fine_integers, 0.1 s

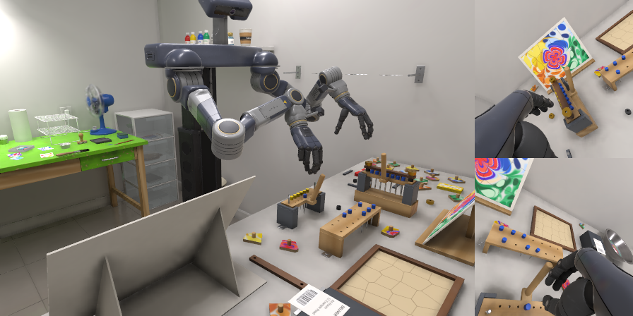R 462 -11 179, 0 0 -100, 91 -42 0, 13, tips 15 33 124, 24 61 125, 6 61 125, -10 40 61, -22 40 54. L 462 271 249, 0 0 -100, -100 0 0, 96, tips 15 12 123, 21 -106 124, 4 -106 125, -13 -107 122, -28 -104 102. Base. Camera 957 -848 509, -67 68 -29, 71 70 -1
46181,-1082,17933,26432,16959,18,1264,1498,3301,12405,2353,6058,12525,641,6071,12488,-971,4032,6115,-2195,3992,5443,46163,27074,24909,22191,-22191,49,9600,1506,1200,12308,2110,-10567,12423,401,-10621,12530,-1254,-10690,12154,-2814,-10437,10222,0,0,0

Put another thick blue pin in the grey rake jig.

50595,-1767,19571,25900,17757,-4,1297,1512,3281,12403,2367,6132,12545,640,6100,12488,-971,4032,6315,-2095,3892,5843,46193,27066,24931,22192,-22192,43,9600,1506,1200,12308,2110,-10567,12423,401,-10621,12530,-1254,-10690,12154,-2814,-10437,10222,-5,-11,-1
